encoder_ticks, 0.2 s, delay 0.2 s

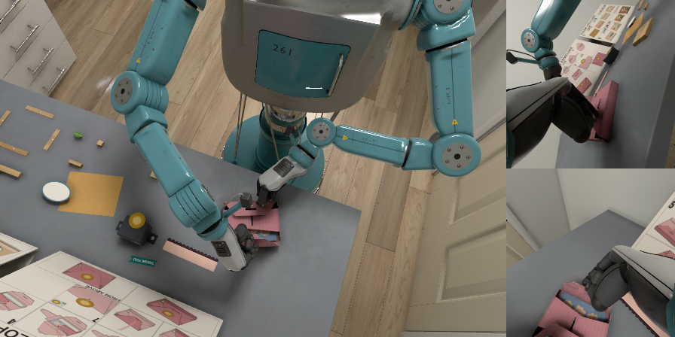R joints 62 20 -56 77 66 -69 43, 543 -19 903, -41 44 -80, 91 25 -33, 0, tips 21 44 80, 18 48 125, 6 44 74. L joints 61 28 -101 119 -16 -66 70, 425 -15 858, 48 -10 -87, -65 63 -43, 0, tips 21 -44 80, 17 -47 124, 6 -43 75. Torso joints 310. Base. Camera 718 -29 1733, -40 -3 -92, -19 98 5
2755,2274,1412,2926,2800,1264,2534,0,21,44,80,18,48,125,6,44,74,2738,2365,901,3405,1862,1298,2845,0,21,-44,80,17,-47,124,6,-43,75,310,0,0,2048

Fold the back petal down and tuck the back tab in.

2689,2348,1411,3095,2737,1294,2606,0,21,44,80,17,47,124,6,44,74,2737,2366,900,3404,1861,1300,2846,0,22,-44,80,17,-45,123,6,-44,75,310,0,0,2048
